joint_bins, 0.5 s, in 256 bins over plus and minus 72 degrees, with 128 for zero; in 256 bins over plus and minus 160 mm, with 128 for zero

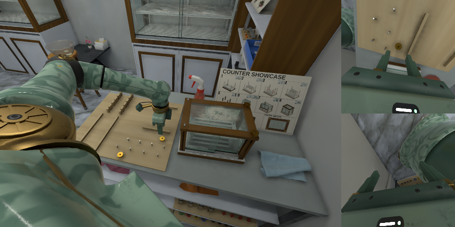R joints -38 9 -10 76 10 -39 5, -9 -254 641, 1 0 -100, -32 95 -1, 110. L joints 68 69 -93 99 99 -78 0, 389 405 966, -1 0 -100, 82 57 -1, 42. Torso joints 476. Base. Camera 87 57 1516, 51 49 -71, 69 -72 0

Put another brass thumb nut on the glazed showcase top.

128 128 128 128 128 128 128 255 124 123 123 120 122 139 124 98 128 128 128 128
